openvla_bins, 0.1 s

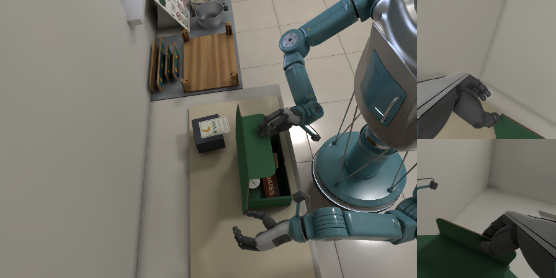R 169 -15 857, -81 58 -7, -28 -48 -83, 2, tips 16 42 124, 21 59 127, 4 59 127. L 98 231 776, -58 -18 80, 63 -72 30, 41, tips 15 -19 124, 21 -74 125, 4 -74 125. Base. Camera 1001, -16 -49 -85

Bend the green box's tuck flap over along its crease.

128 130 130 129 132 125 32 128 122 128 127 133 128 129 133 127 128 128 128 128 128 128 106 128 128 128 128 128 128 128 128 128 128 128 128
